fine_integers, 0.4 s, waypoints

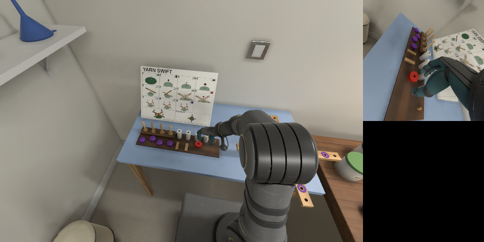R 412 122 81, 0 0 -100, 44 90 0, 44, tips 13 11 105, 18 67 106, 3 68 106. Base. Camera 15 171 683, 64 11 -76, 17 -99 0
41250,12165,8068,7058,30610,-53,4402,1260,1113,10472,1828,6730,10558,308,6821,10585,0,0,0

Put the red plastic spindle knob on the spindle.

42368,15080,6201,5579,30961,46,4430,1270,1087,10471,1824,6746,10559,312,6827,10581,-12,-7,1
